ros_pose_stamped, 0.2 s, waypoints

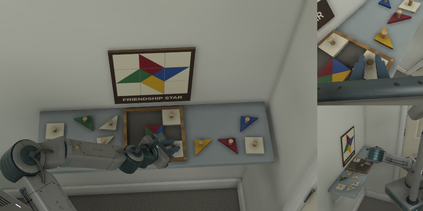R 557 142 44, 77 -19 -60, -24 -97 -1, 21. Camera -99 -293 1641, 41 31 -86, 61 -79 0
pose: {position: {x: 0.5565, y: 0.1417, z: 0.0438}, orientation: {x: 0.889, y: -0.108, z: 0.442, w: 0.051}}
gripper: {position: 0.0211}

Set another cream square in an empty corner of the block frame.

pose: {position: {x: 0.5597, y: 0.1388, z: 0.0540}, orientation: {x: 0.890, y: -0.104, z: 0.441, w: 0.048}}
gripper: {position: 0.0205}
